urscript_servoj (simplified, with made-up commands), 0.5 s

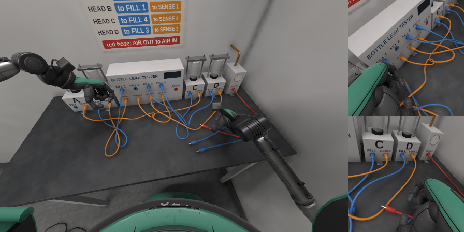R joints -4 33 -14 137 7 -80 68, 416 -178 913, 18 32 -93, 88 -47 1, 13, tips 17 27 106, 18 67 107, 6 43 74, -10 40 66, -21 39 59. L joints 99 81 -99 111 101 -56 14, 443 270 1004, -27 -24 -93, -92 34 18, 14, tips 17 -27 106, 17 -67 107, 7 -44 74, -10 -40 66, -21 -39 60. Torso joints 301. Base. Head 0 47. Camera 109 0 1350, 63 0 -78, 0 -100 0
right: servoj([-0.0687, 0.5702, -0.2483, 2.3854, 0.1222, -1.4022, 1.1863])
right: rq_move(219)
right: set_thumb([0.017, 0.027, 0.106])
right: set_index([0.018, 0.067, 0.107])
right: set_middle([0.006, 0.043, 0.074])
right: set_ring([-0.010, 0.040, 0.066])
right: set_little([-0.021, 0.039, 0.059])
left: servoj([1.7216, 1.4120, -1.7231, 1.9417, 1.7612, -0.9832, 0.2418])
left: rq_move(219)
left: set_thumb([0.017, -0.027, 0.106])
left: set_index([0.017, -0.067, 0.107])
left: set_middle([0.007, -0.044, 0.074])
left: set_ring([-0.010, -0.040, 0.066])
left: set_little([-0.021, -0.039, 0.060])
set_torso([0.301])
set_base([0.000, 0.000, 0.0000])
set_head([0.0015, 0.8210])

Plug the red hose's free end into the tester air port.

right: servoj([-0.0157, 0.5443, -0.3216, 2.2983, 0.0839, -1.3604, 1.1990])
right: set_thumb([0.018, 0.026, 0.107])
right: set_ring([-0.010, 0.040, 0.065])
left: rq_move(218)
left: set_middle([0.007, -0.044, 0.075])
left: set_ring([-0.010, -0.041, 0.066])
left: set_little([-0.022, -0.039, 0.059])
set_base([0.000, 0.000, -0.0003])
